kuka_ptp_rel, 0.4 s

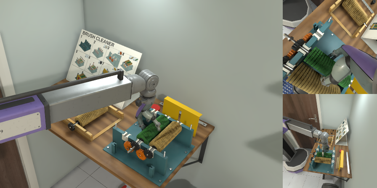R joints 17 86 286 -3 -84 -107, 770 -267 102, 1 -64 -77, 1 77 -64, 67, tips 15 6 122, 24 88 123, 6 88 123, -8 29 71, -18 30 62. Torso joints 688. Base. Camera -12 -762 955, 66 47 -59, 61 -79 5

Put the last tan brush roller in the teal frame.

PTP_REL {A1 -0.56, A2 0.64, A3 -3.4, A4 -0.02, A5 -0.68, A6 0.54}
GRIP(66.5)
SET_thumb({thumb_x -0.1, thumb_y 1.1, thumb_z 0.0})
SET_ring({ring_x 0.1, ring_y 0.3, ring_z 3.6})
SET_little({little_x -0.2, little_y 1.7, little_z 6.0})
